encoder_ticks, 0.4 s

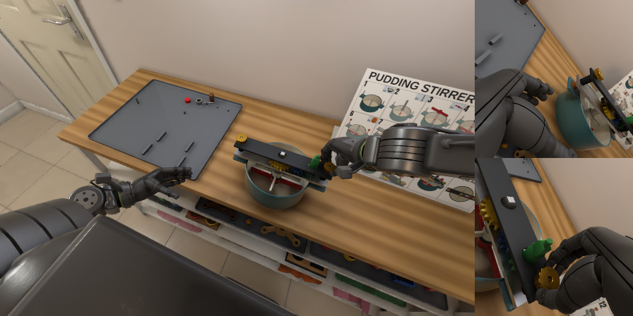R joints 114 35 -127 122 55 -40 71, 472 -60 160, 0 -1 -100, 83 56 -1, 22, tips 13 21 104, 20 56 105, 5 55 105, -8 34 55, -18 33 50. L joints -44 13 36 128 104 -58 30, 300 265 126, 29 -96 -3, -89 -29 36, 81, tips 13 10 103, 18 -89 104, 3 -90 105, -11 -90 102, -24 -88 86. Torso joints 778. Base. Camera 119 31 589, 54 24 -81, 41 -91 0
3342,2448,597,3432,2673,1588,2860,22,13,21,104,20,56,105,5,55,105,-8,34,55,-18,33,50,1549,2200,2461,3506,3229,1387,2389,81,13,10,103,18,-89,104,3,-90,105,-11,-90,102,-24,-88,86,778,0,0,2048

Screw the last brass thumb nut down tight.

3295,2346,672,3436,2674,1241,3312,4,16,49,93,18,42,101,5,42,99,-8,33,51,-17,33,47,1550,2201,2461,3506,3228,1388,2391,81,13,10,103,18,-89,104,3,-90,105,-11,-90,102,-24,-88,86,778,0,0,2048
